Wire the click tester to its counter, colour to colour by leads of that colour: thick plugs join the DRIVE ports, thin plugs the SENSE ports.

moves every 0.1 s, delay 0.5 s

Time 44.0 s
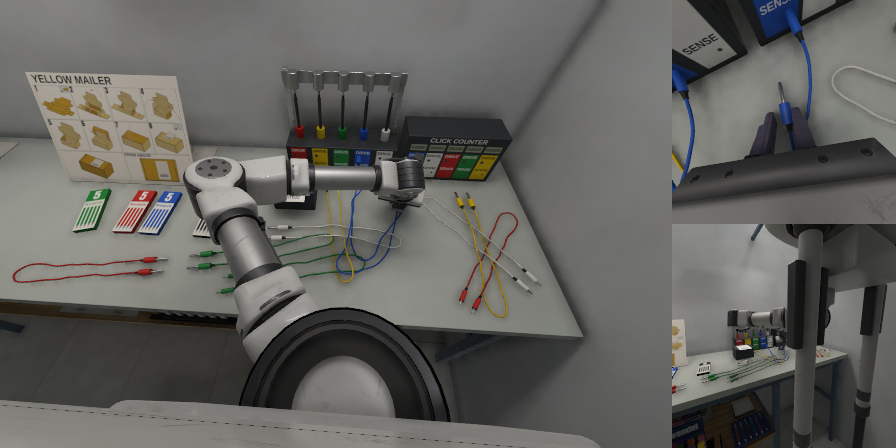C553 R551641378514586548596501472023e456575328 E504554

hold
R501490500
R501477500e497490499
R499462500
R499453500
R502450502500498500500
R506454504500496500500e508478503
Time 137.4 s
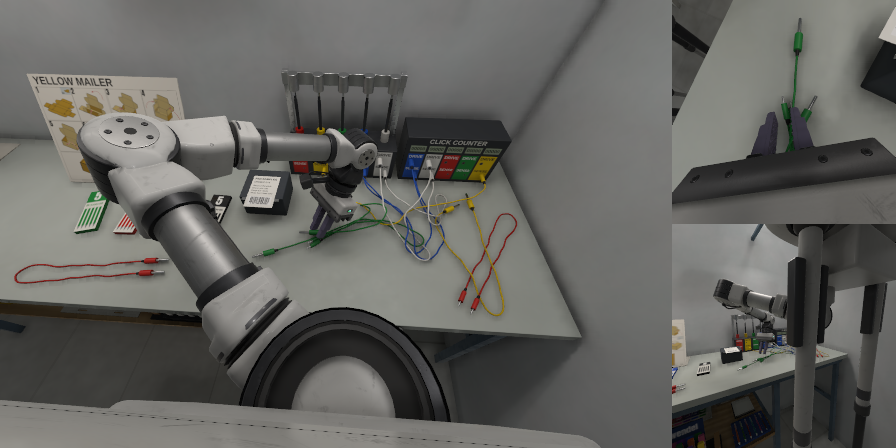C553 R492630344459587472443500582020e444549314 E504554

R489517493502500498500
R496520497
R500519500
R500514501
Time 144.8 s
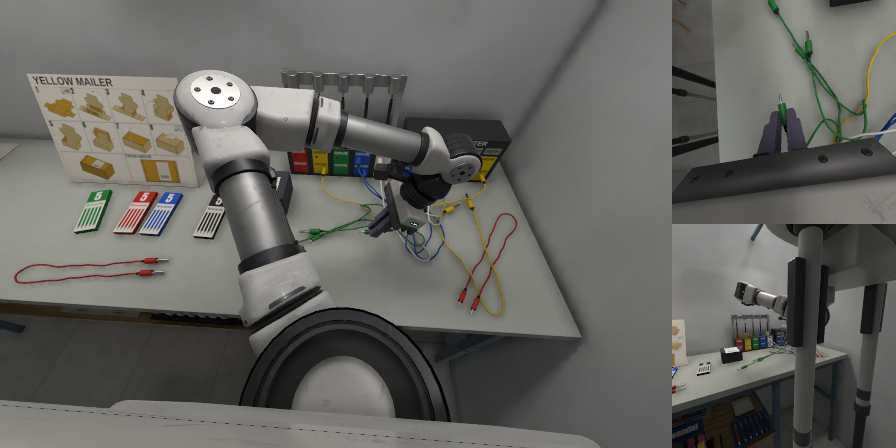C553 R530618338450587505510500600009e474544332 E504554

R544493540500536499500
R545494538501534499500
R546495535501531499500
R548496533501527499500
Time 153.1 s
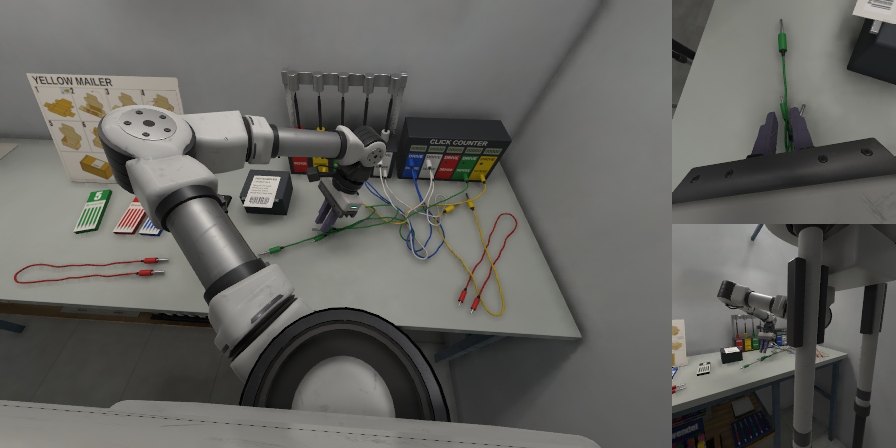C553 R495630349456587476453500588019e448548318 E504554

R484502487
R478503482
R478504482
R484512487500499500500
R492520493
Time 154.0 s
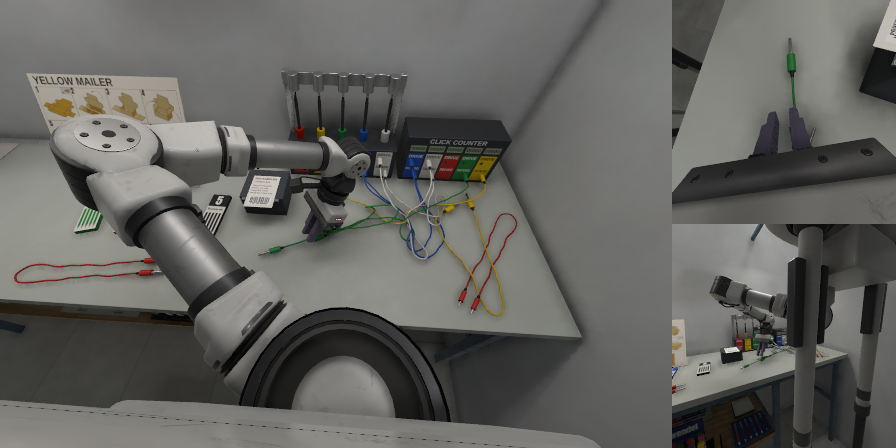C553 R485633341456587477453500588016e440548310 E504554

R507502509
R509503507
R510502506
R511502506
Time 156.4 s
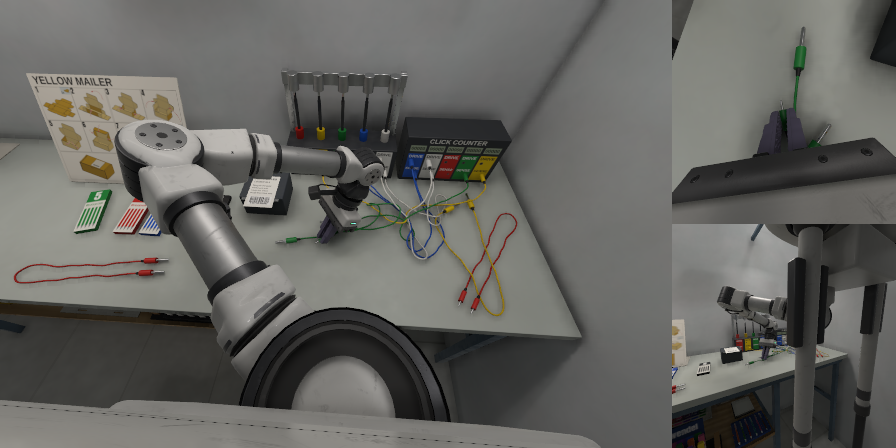C553 R497640343456587477453500588010e448553319 E504554

R508461518500519500500
R505477526500528500500
R502490532500533501500
R501497534500534500500
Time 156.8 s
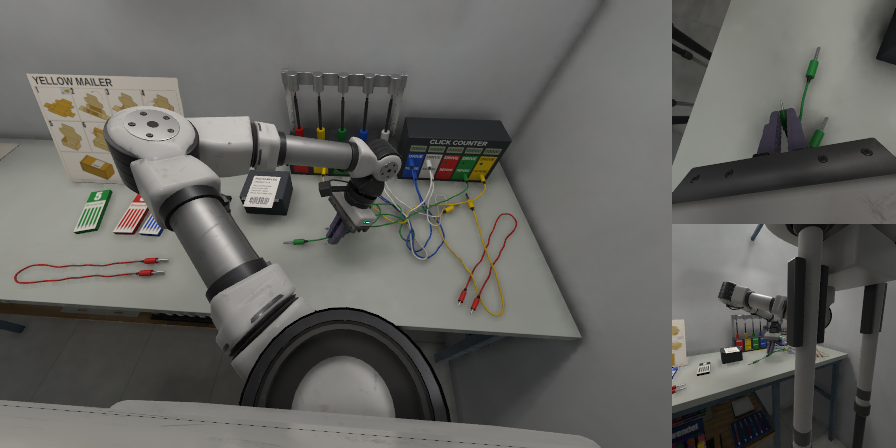C553 R503625339456587478455500589010e449546318 E504554

R501500534500535500500
R501501534501535500500
R503501534501535500500
R503500533501535500500
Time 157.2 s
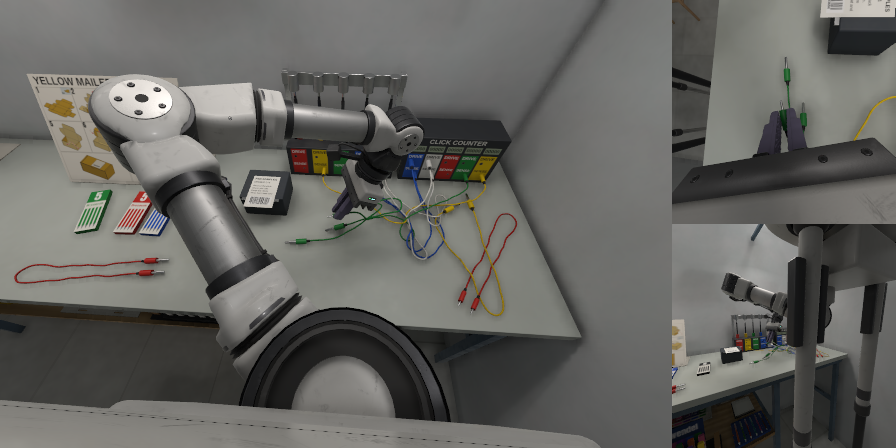C553 R505613349450587495491500600010e453540318 E504554

R504500533501535500500e484515493
R504500532501535500500e480523492
R505500532500535500500e481517490
R505499531500535500500e484511489
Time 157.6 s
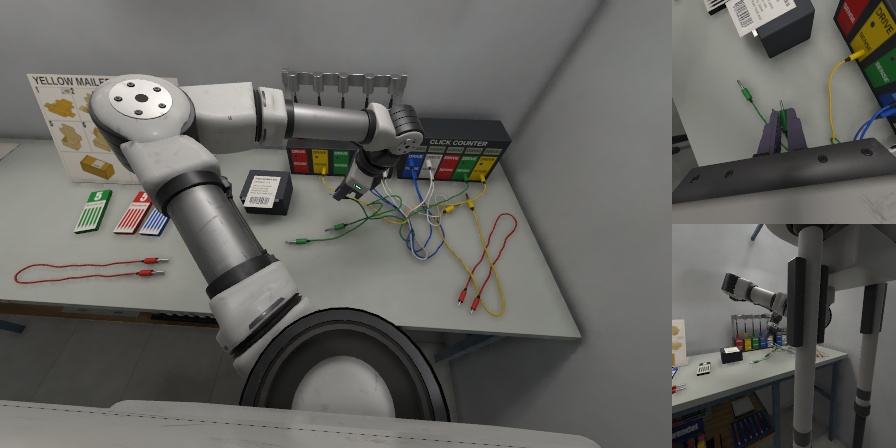C553 R506614364454586521542500591010e452540317 E504554

R505500531501535500500
R506504531501535499500
R505512528501531499500
R504524524501525500500
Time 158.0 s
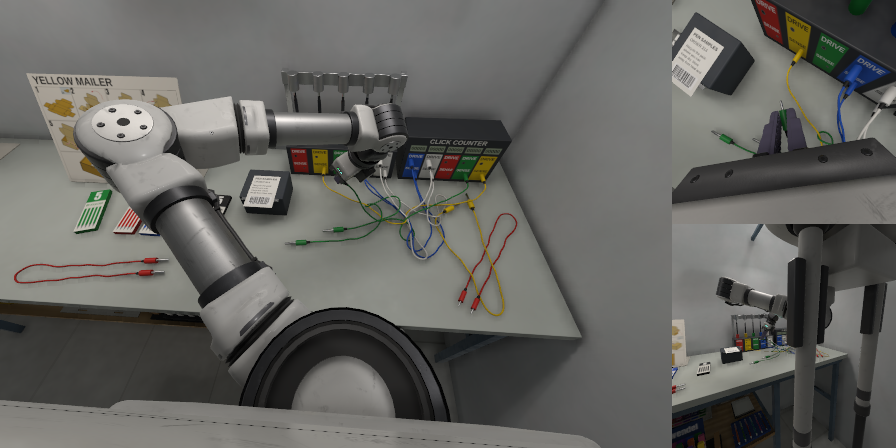C553 R508614378471586541582500557010e445547314 E504554

R504533517500518500500
R503536510500509500500
R501532505500503500500
R500524502
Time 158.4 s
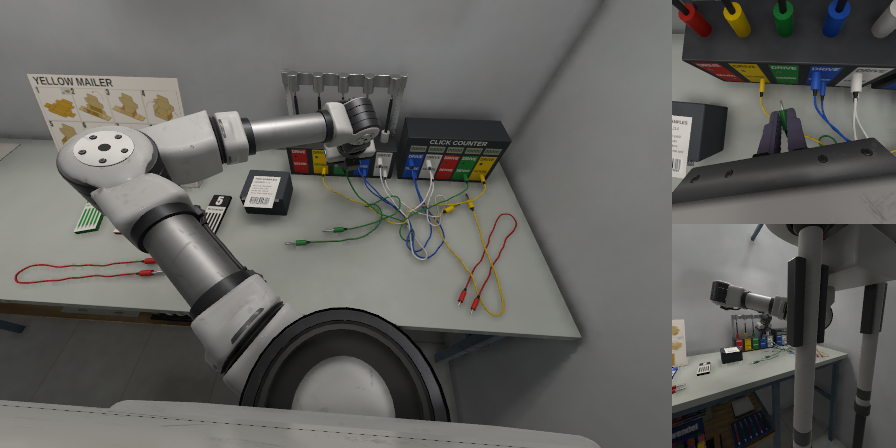C553 R510616392495586550599500510010e439553310 E504554

R500515501
R500508500
R500504500
hold
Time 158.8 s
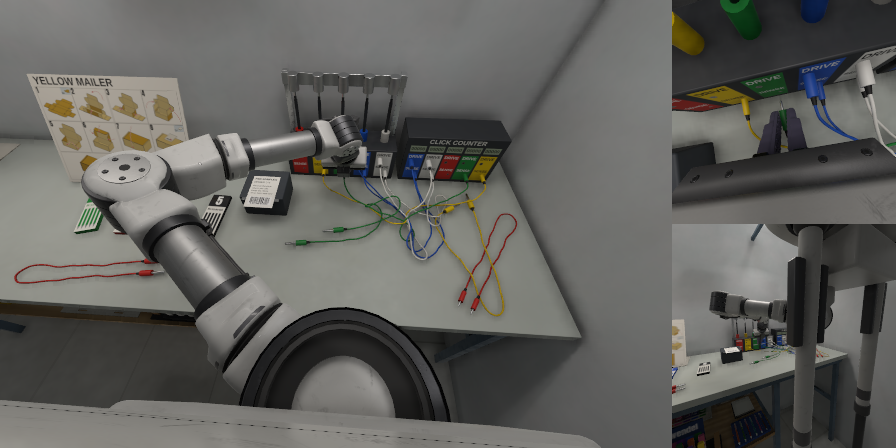C553 R511632397503586551600500493010e439562312 E504554

hold
hold
R500500500
hold
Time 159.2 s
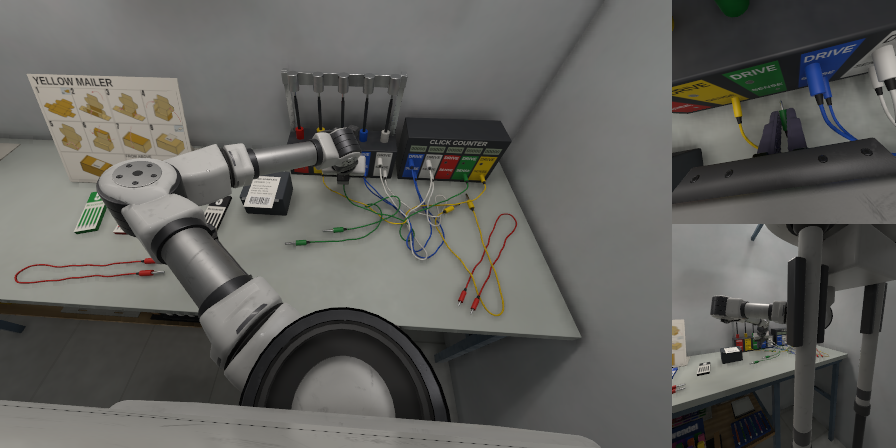C553 R511635398503586551600500493010e439564313 E504554

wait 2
R499499505499500500500
R499498511
R500498513499500500500
R500500511
R500500511
R500500513501500500500
R500500516503500500500
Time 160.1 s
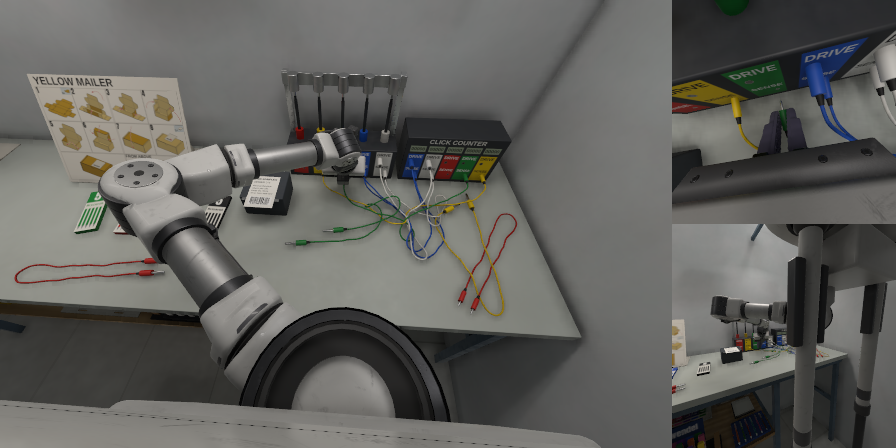C553 R511635399503587550600500493010e440564314 E504554

R500500516504500500500
R500500513
hold
hold
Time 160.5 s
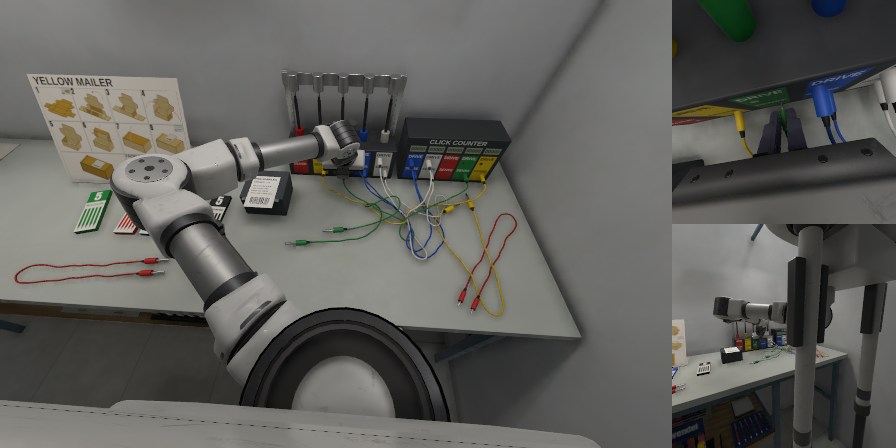C553 R511635404503587549600500493010e442565317 E504554

R500500506502500500500e500504500
R500500500501500500500e498502498
R500500499500500500500e499500499
Re500500500
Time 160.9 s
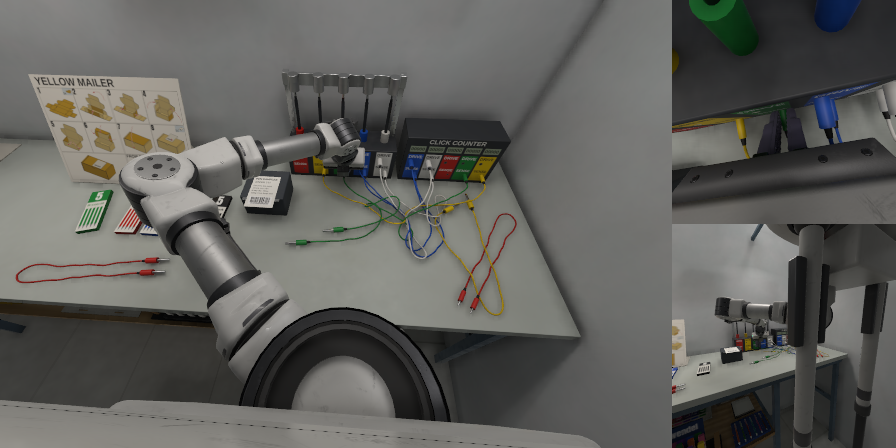C552 R511635406503587549600500493010e443565318 E504554

hold
hold
hold
hold
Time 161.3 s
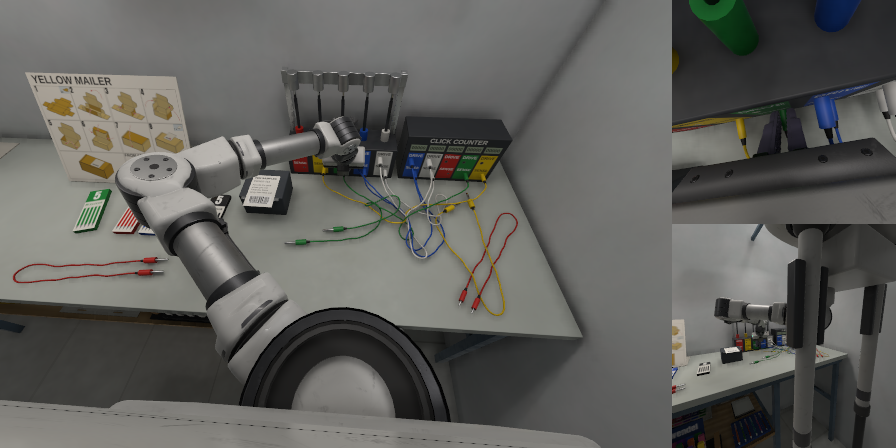C553 R511634405503587549600500493010e443565317 E504554

hold
R500500499
hold
hold
R500500498500500500510
R500500498500500500509
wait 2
R499495499
R499485497
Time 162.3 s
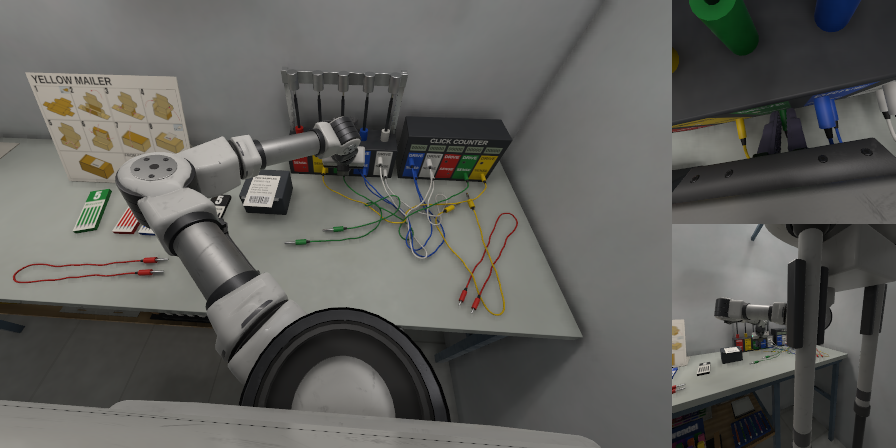C553 R511634405503587549600500493010e443565317 E504554

R501472493
R503461489
R512459486
R526466484
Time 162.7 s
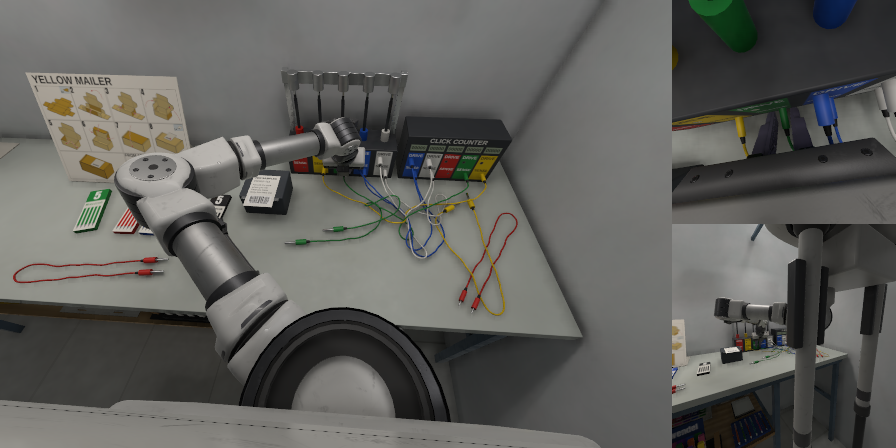C553 R511633404503587549600500493019e442564316 E504554

R539478484499499500505
R547491485e524493521
R550498487500499500500e528497524
R550501486500499500500e531498524
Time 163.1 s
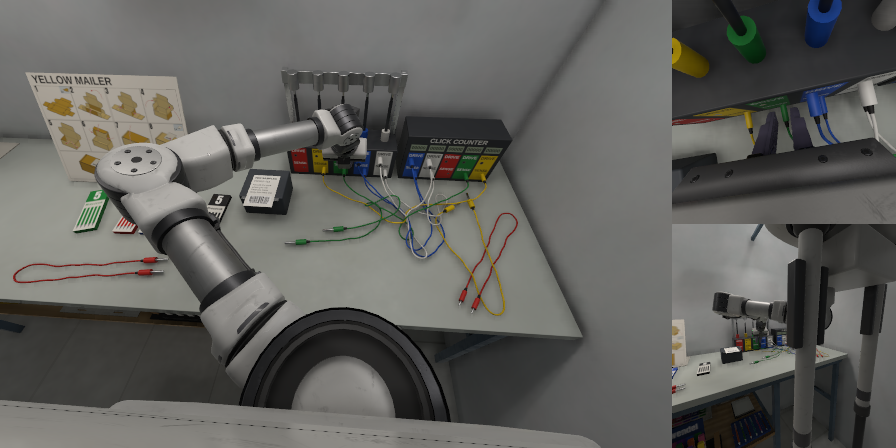C553 R512620401503587550600500493019e442555314 E504554

R550500486500499500500e535496523
R551500487500499500500e538498523
R550500487500498500500e540500522
R550500487
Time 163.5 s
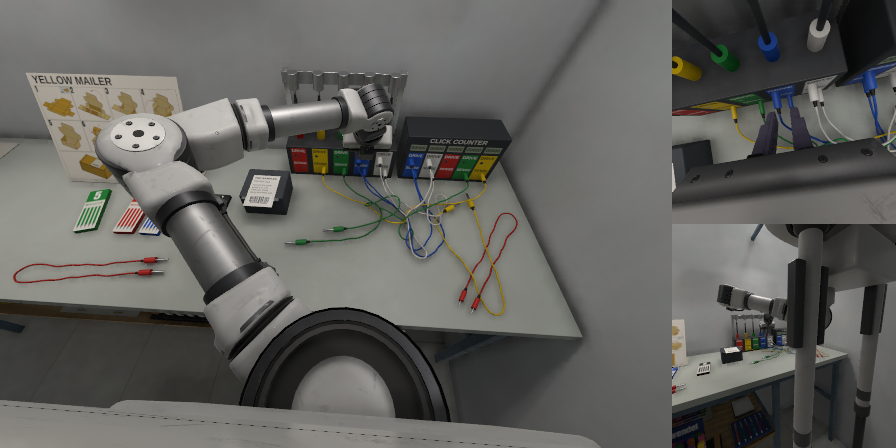C553 R530613394503587549600500494019e451551321 E504554

R550500487500499500500
R550500487500499500500
R550501487
R550502486501499500500
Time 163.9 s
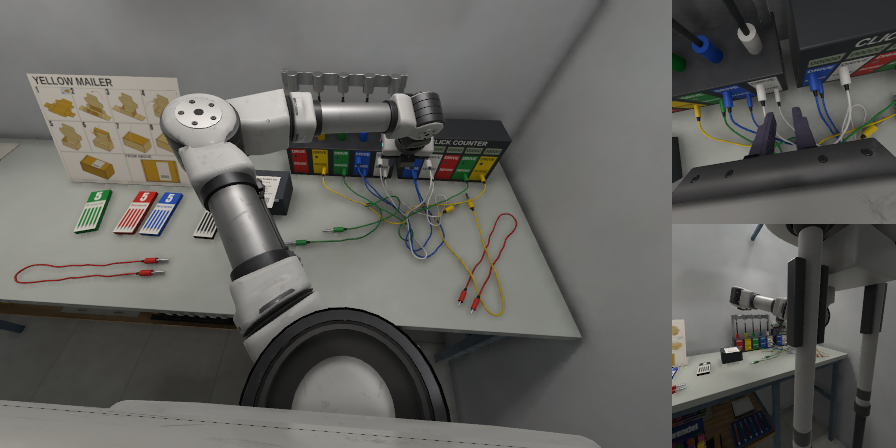C553 R555613387502587549600500497024e468551331 E504554

R549507487
R547515488500499500500
R541525489
R534532491e534523504
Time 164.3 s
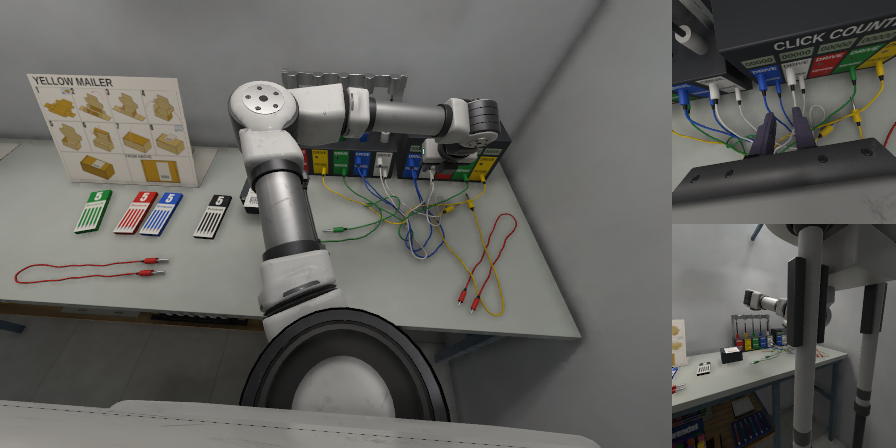C553 R577613381501587549600500499024e487550338 E504554

R524531494
R514524496
R507514498
R503507499
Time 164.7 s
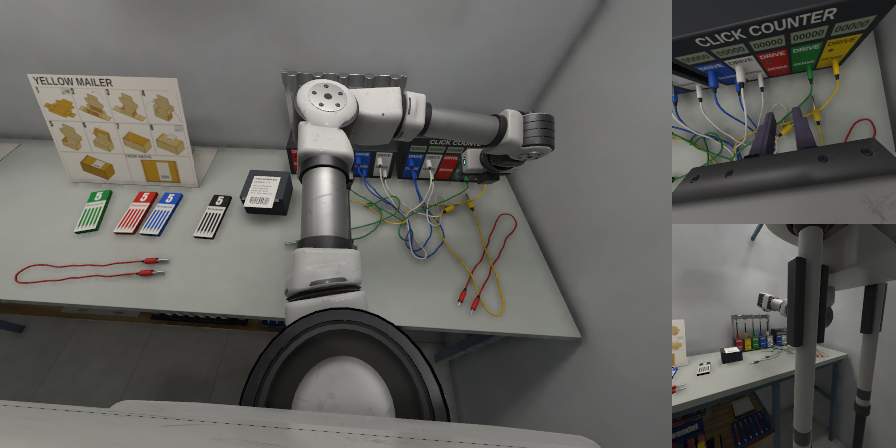C553 R597619376499587550600500500024e508554341 E504554

R501503500
hold
hold
hold
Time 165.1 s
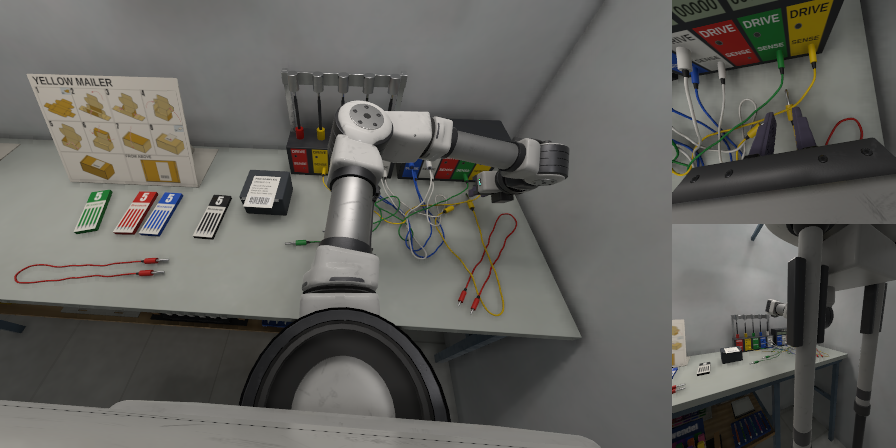C553 R604630374500587550600500500024e515561341 E504554

hold
hold
hold
hold
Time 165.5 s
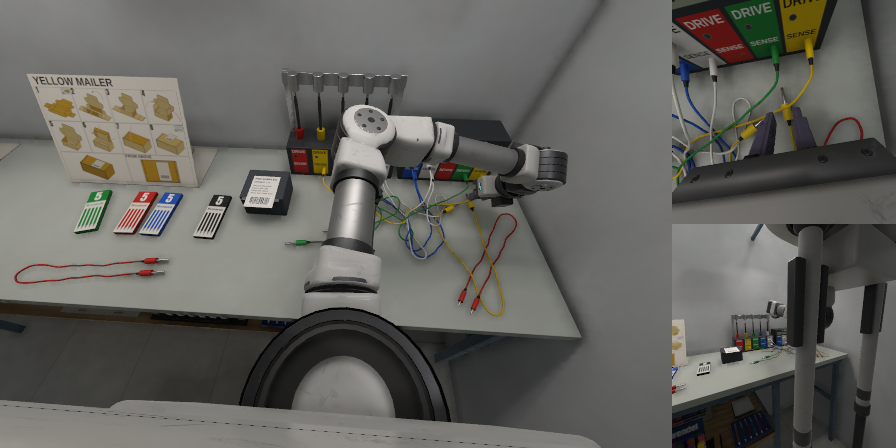C553 R605631374500587550600500500024e516562341 E504554

hold
R500500501
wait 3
R501509497
R501519494
R501524496
R501523501
R500515506
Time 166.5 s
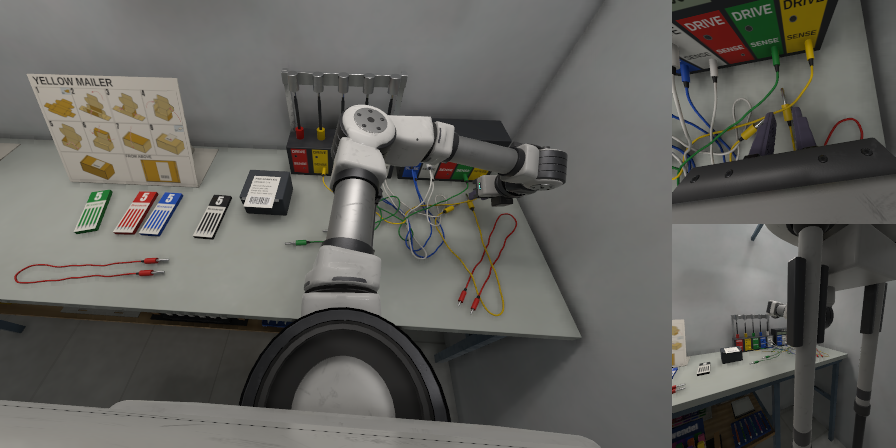C553 R605631374500587550600500500024e516562341 E504554

R499508508
R500503505
R500501502500499500497
hold
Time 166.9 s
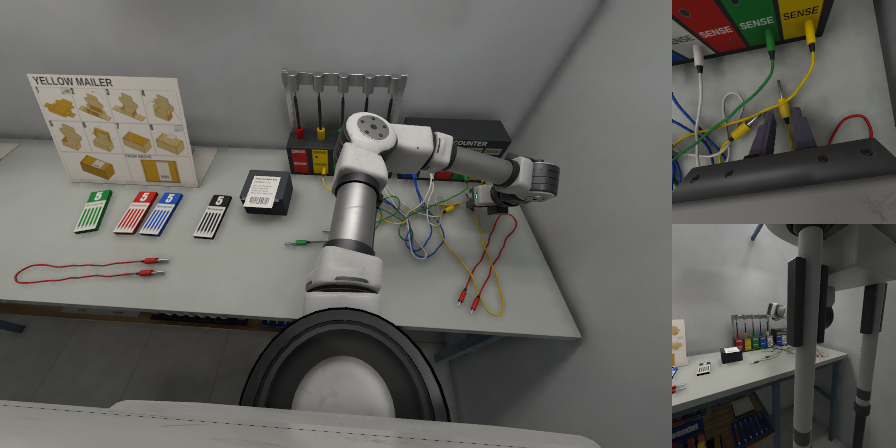C553 R605640373500586550600500500024e517566341 E504554

R500501501500500500476
hold
hold
hold
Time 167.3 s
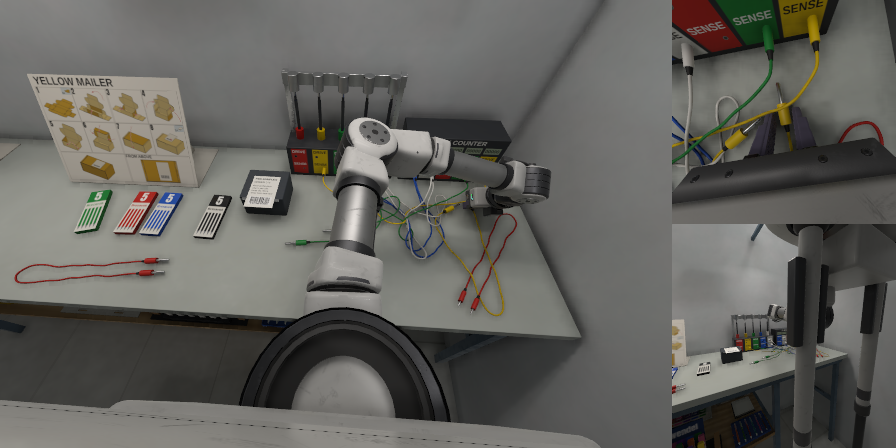C553 R605642375499587550600500501024e518567342 E504554

hold
R501500490
R501498479
R500492474
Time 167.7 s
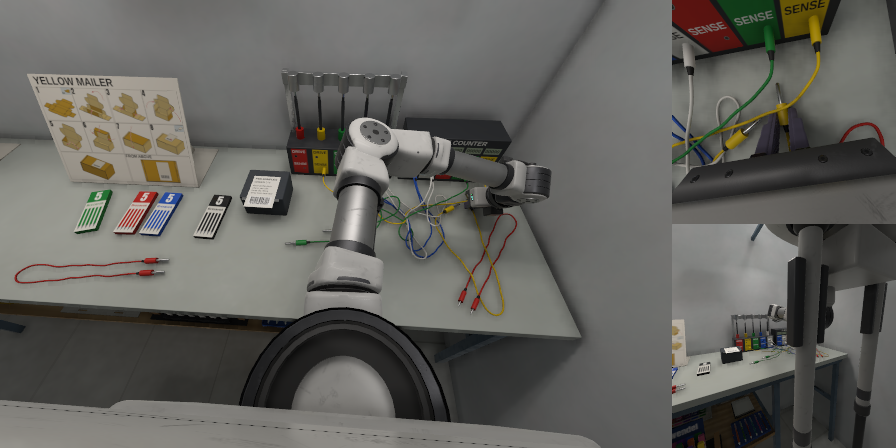C553 R605642375499586550600501501013e518567341 E504554

R500483477
R500469486
R500457495
R501451502500501500500
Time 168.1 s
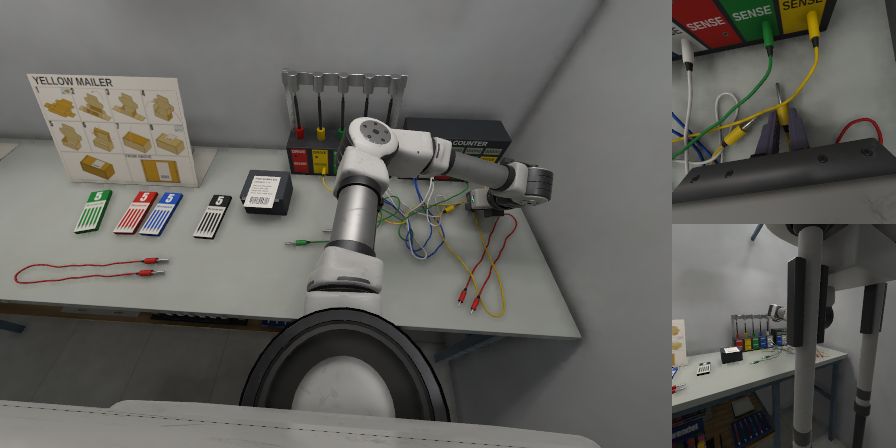C553 R605641369499586550600500501013e518567341 E504554

R504452511e497481497
R510467527500503500500
R515487540500505500500
R515507541500505500500
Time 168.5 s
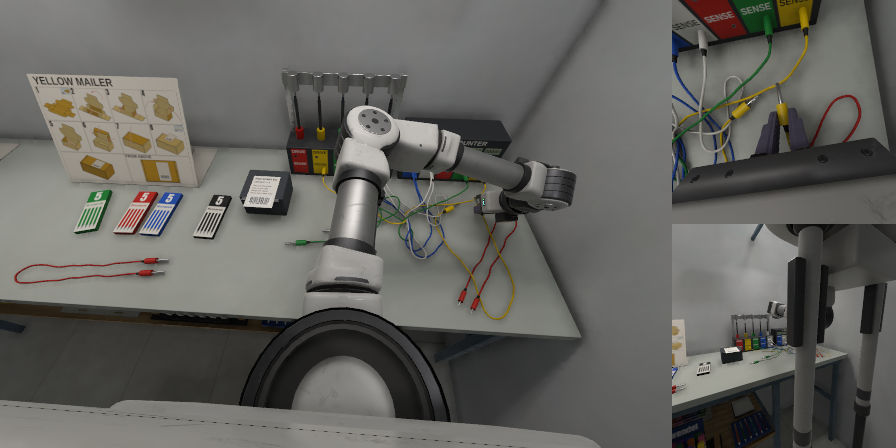C553 R605629364500586550600500501013e516559341 E504554

R511520534501504500500
R506522522
R502518512
R500511506
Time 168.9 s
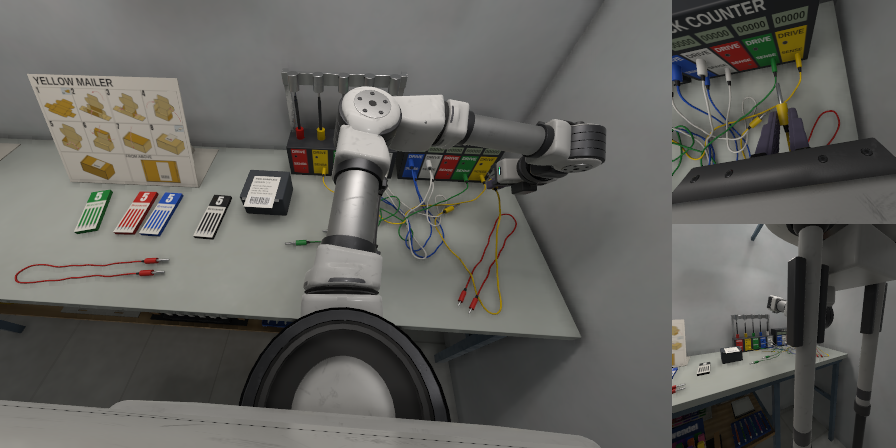C553 R610615377502587549600500495013e518555340 E504554

R500506502
R501503500
hold
hold
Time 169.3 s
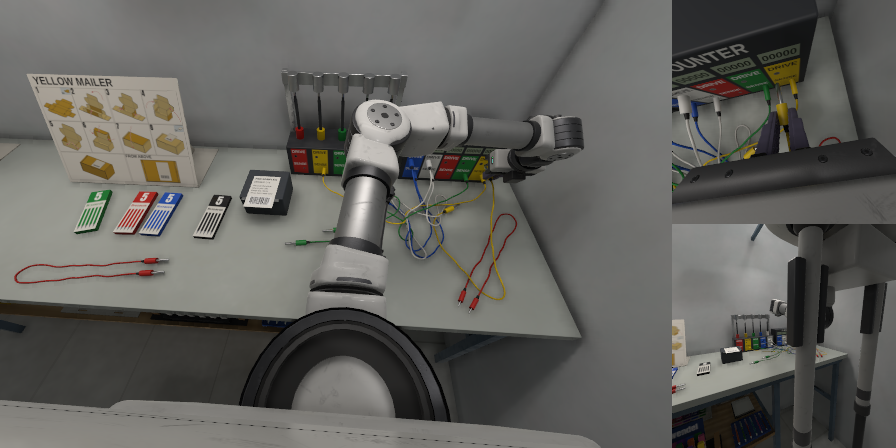C553 R612622385503586550600500493013e521560340 E504554

hold
hold
hold
hold
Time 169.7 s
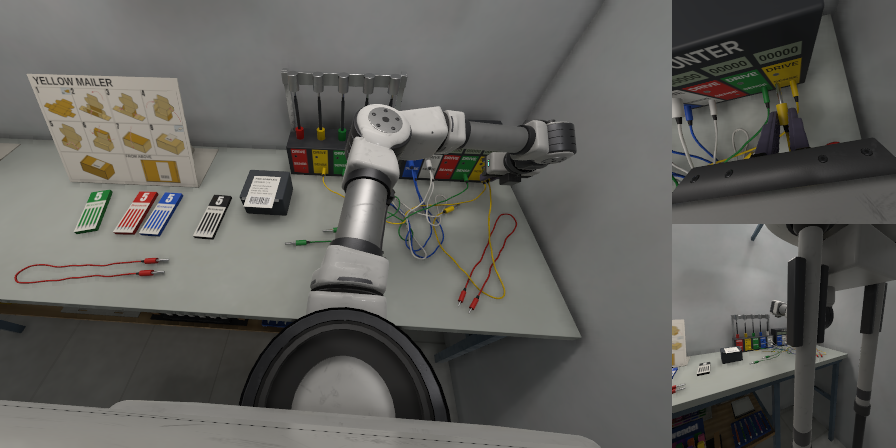C553 R612624385503586550600500493013e521561340 E504554

R500500506499500500500
R501500510
R501500511
R501499511
R501500512
R501500514
R501500515
R501500517501500499500
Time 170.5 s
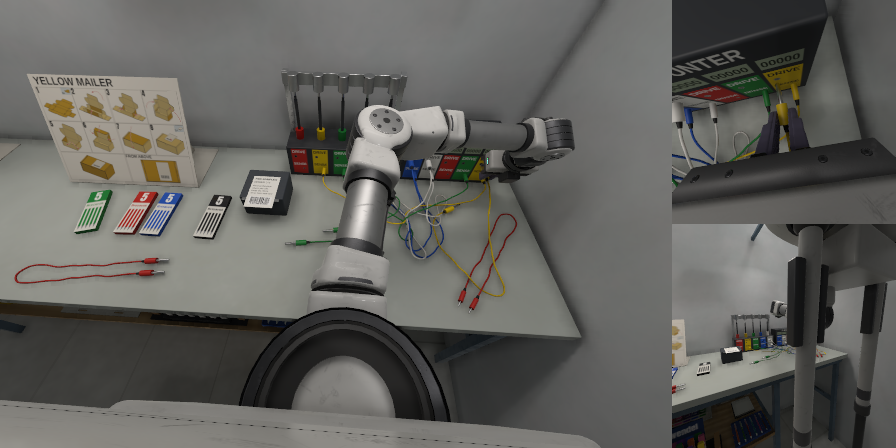C553 R613624388503587549600500493013e522562340 E504554

R501500518503500499500
R501501519504500499500
R501500515
hold
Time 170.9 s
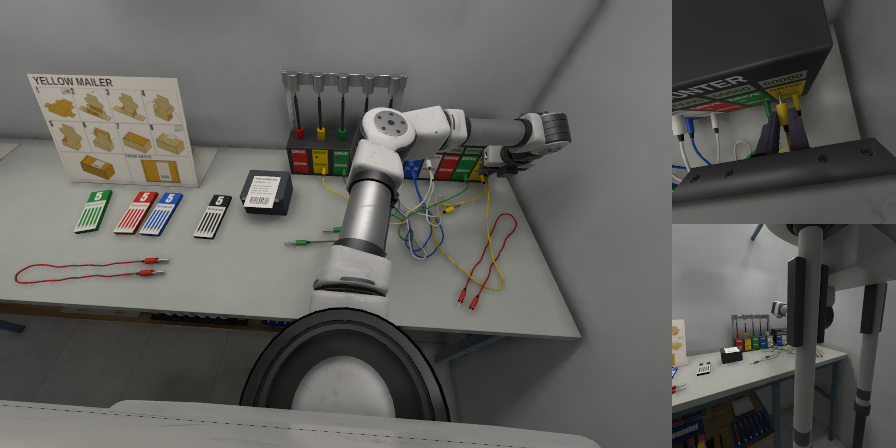C553 R613624394503587549600501493013e524563340 E504554

hold
hold
hold
R500500506502500499500
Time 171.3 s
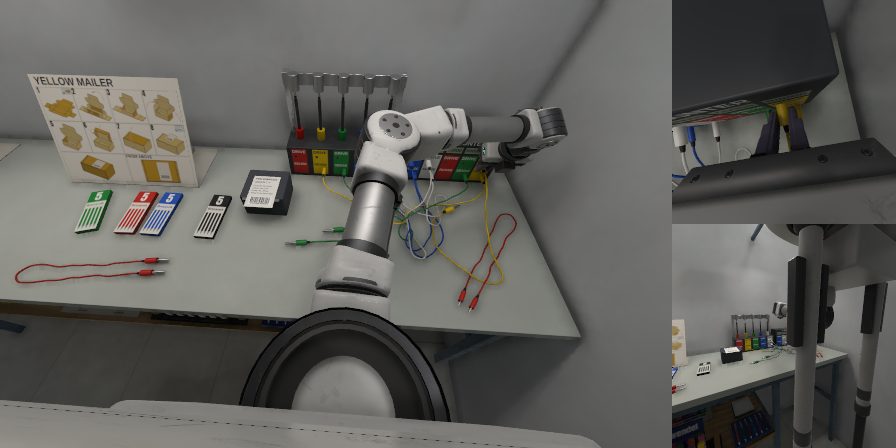C552 R613624397503587549600501493014e526563340 E504554

R499500501501500499500
R499500499
hold
hold
R500500500499500501510
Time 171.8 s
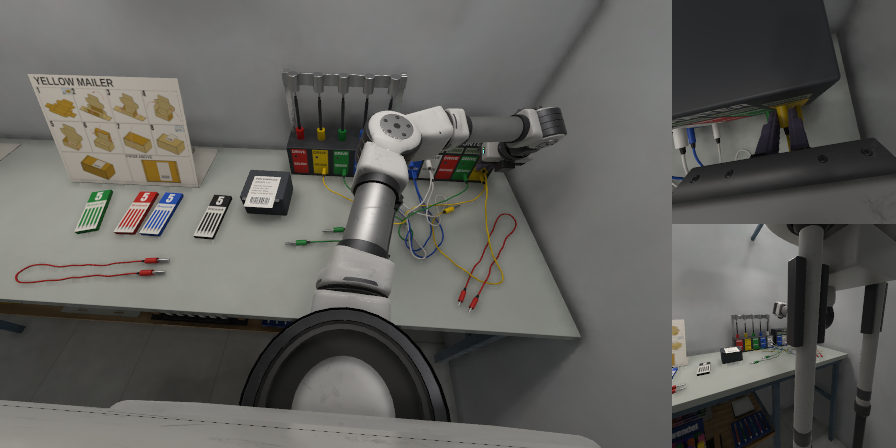C552 R613624397503587549600500493013e526563340 E504554

hold
R500500500500500500500
hold
R499498499
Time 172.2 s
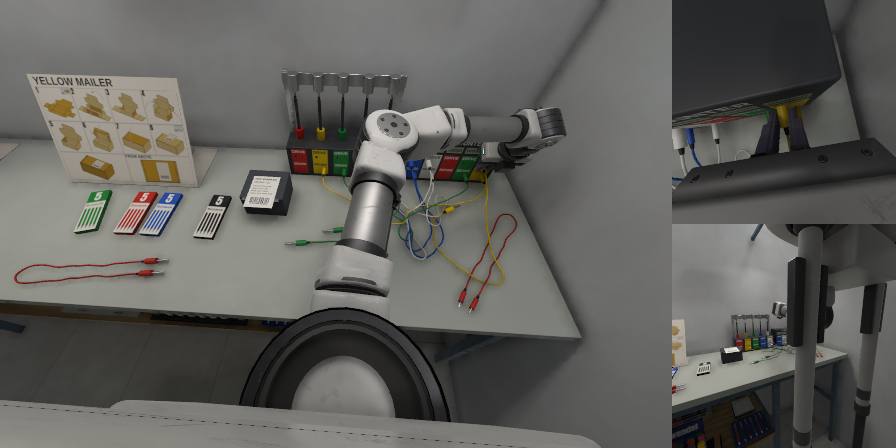C553 R613624397504587549600500493013e525563340 E504554

R499491494
R498483489500502500500
R490477481500509500500
R481477476500517500500
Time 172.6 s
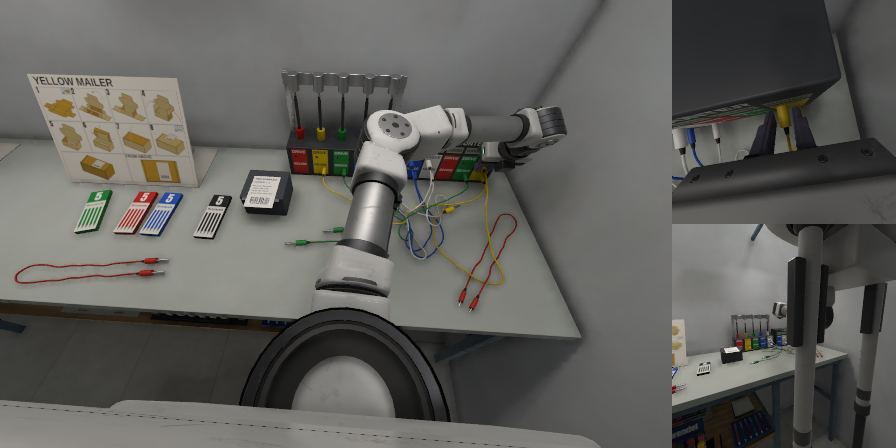C553 R613624397503587549600500493023e525563340 E504554

R473485474500524500500e445492503
R469495475501529500500e437499500
R467499476500532499500
R466499475500532500500
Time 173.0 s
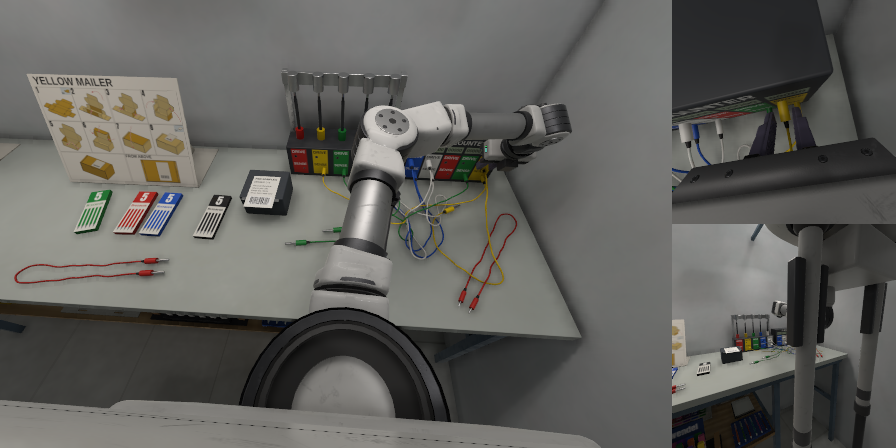C553 R611618392506587549599500487023e520559340 E504554

R466500475500532500500
R467501475500531500500
R468505476500528499500
R471509478500524499500
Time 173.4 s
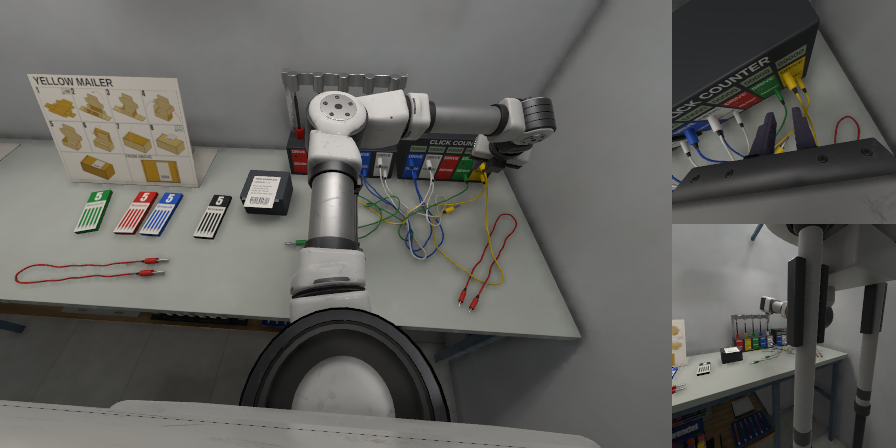C553 R599614381526587543586500449023e494556340 E504554

R479513485500515500500
R489513492500506500500
R496509496
R498504498
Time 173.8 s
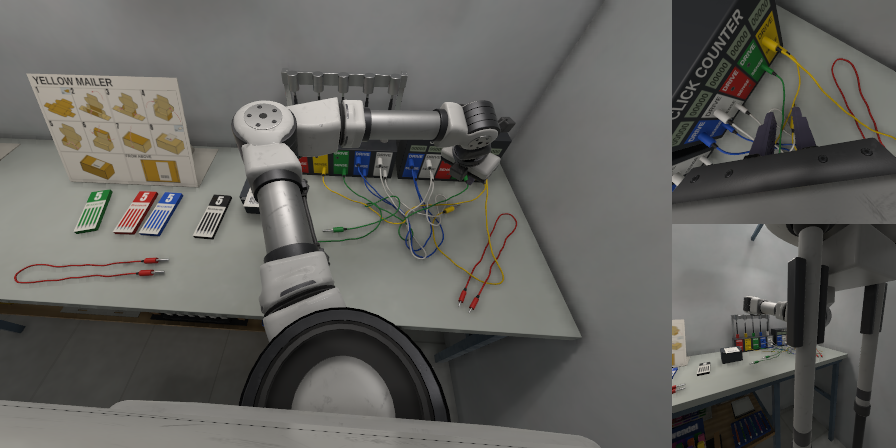C553 R586614372540587530559501419023e471560334 E504554

R499501500
hold
hold
R500500500
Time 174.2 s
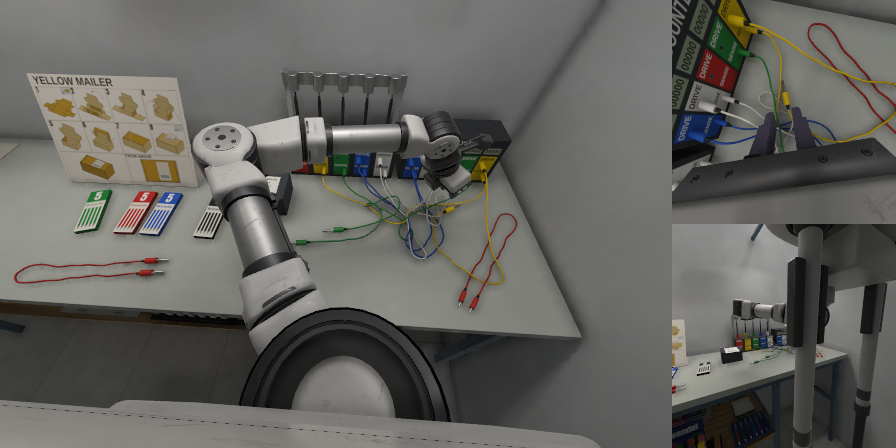C553 R578619366546586522543500410023e463564331 E504554

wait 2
R505508501
R512516502
R516522503
R517524504500499500500
R516524504
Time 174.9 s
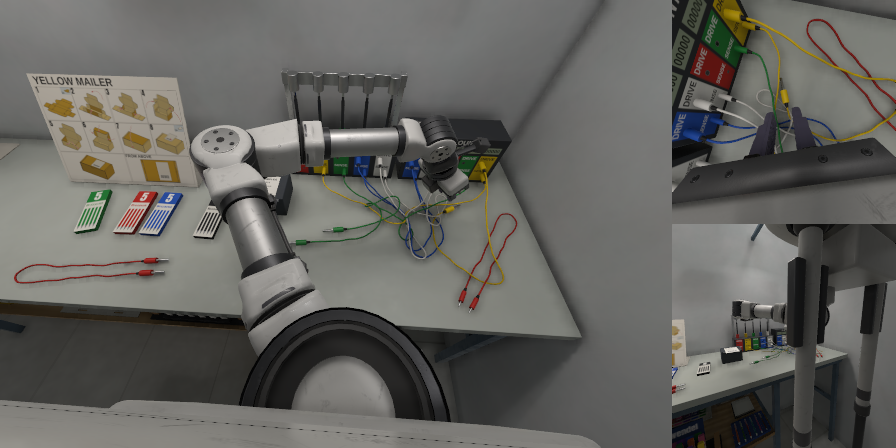C553 R578620366545586522543500410023e463564331 E504554

R513524504500499500500
R506521505
R500517505
R498515503
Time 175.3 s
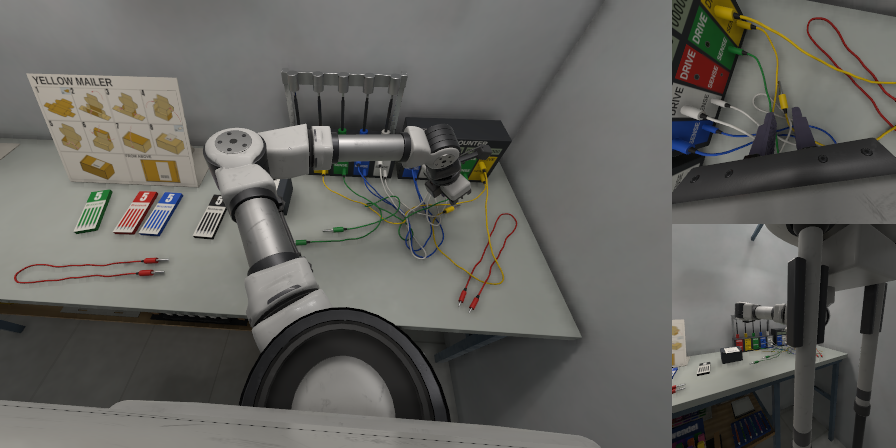C553 R583627367545587522543500410023e469568335 E504554

R499512502
R500511501
R500509500
R500505500
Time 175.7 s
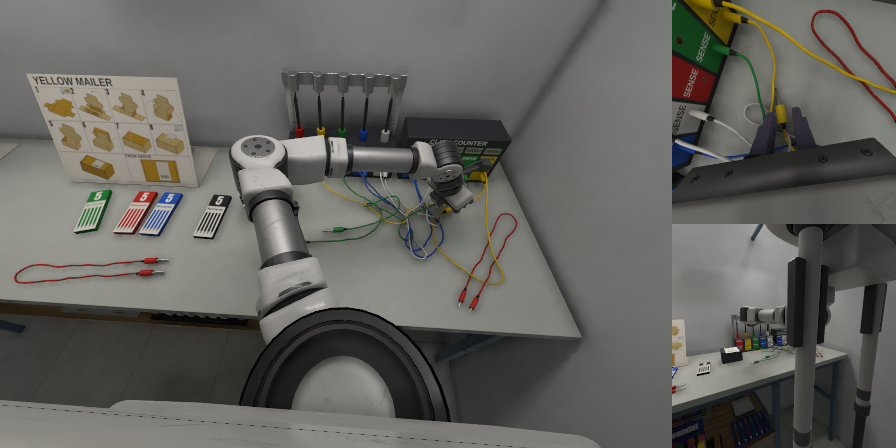C553 R587637369545587522544500410023e473573336 E504554

R500505500499500500477
hold
hold
hold
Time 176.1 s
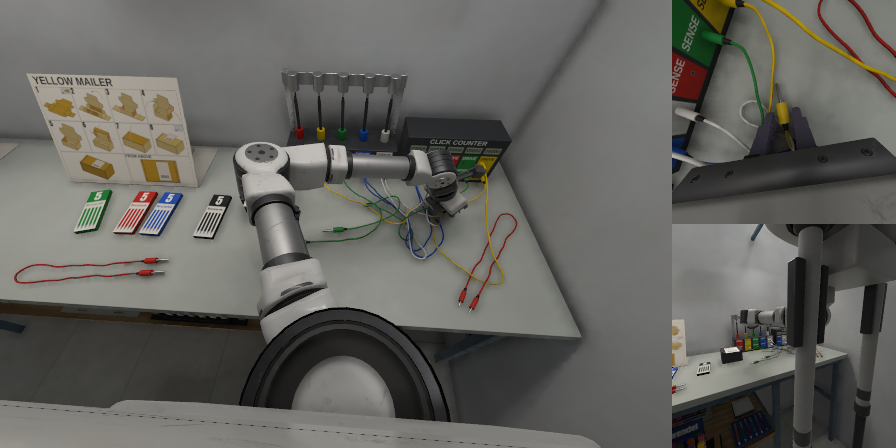C553 R587642370545586523544501410023e473575337 E504554

hold
R500504498
hold
hold
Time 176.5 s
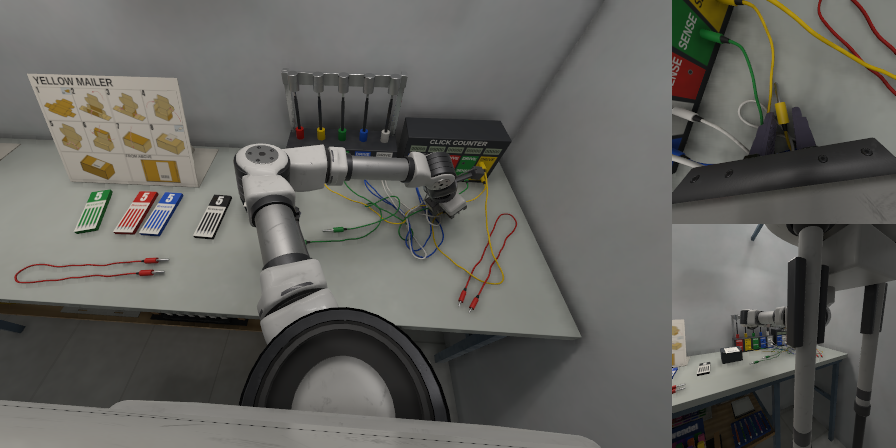C553 R587642370545586522544500410023e473576337 E504554

hold
R501494497e500500500
R501481495
R500465496
